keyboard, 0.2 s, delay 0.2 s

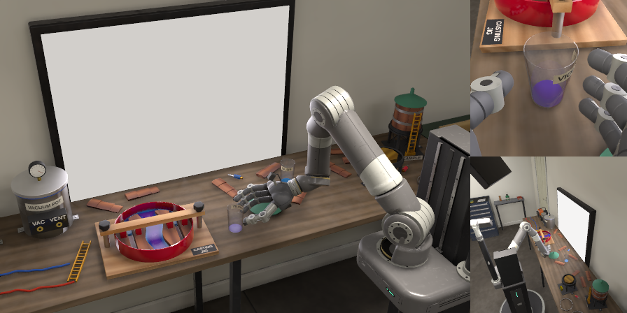R 43 1153 1558, -89 42 -17, -19 0 98, 75, tips 0 -50 176, 30 48 179, 0 48 178, -30 48 178. Base. Camera 1226, 0 51 86, 100 -1 0

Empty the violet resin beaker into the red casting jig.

> d14 r40 w2
